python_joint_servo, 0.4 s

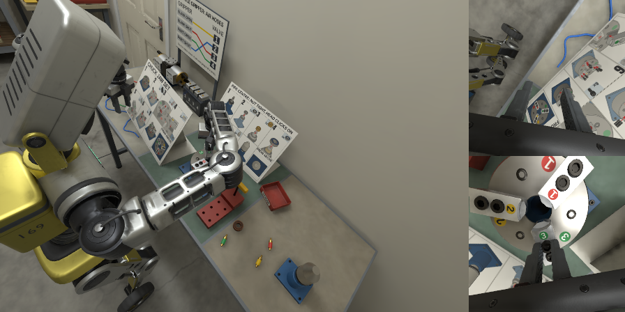R joints 101 12 -104 71 -76 82 4, 514 -40 128, 0 0 -100, -79 61 0, 13. L joints 109 73 -88 130 108 -102 -10, 309 270 212, 0 0 -100, 94 35 0, 43. Torso joints 428. Base. Camera 54 -445 820, 57 33 -75, 69 -69 21
right.servo_j([1.758, 0.218, -1.821, 1.246, -1.330, 1.436, 0.077])
right.gripper.move(0.013)
left.servo_j([1.906, 1.275, -1.536, 2.277, 1.879, -1.777, -0.173])
left.gripper.move(0.043)
torso.move(0.428)
base.move(0.000, 0.000, 0.000)

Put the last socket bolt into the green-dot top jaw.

right.servo_j([1.752, 0.215, -1.824, 1.244, -1.335, 1.430, 0.080])
right.gripper.move(0.000)
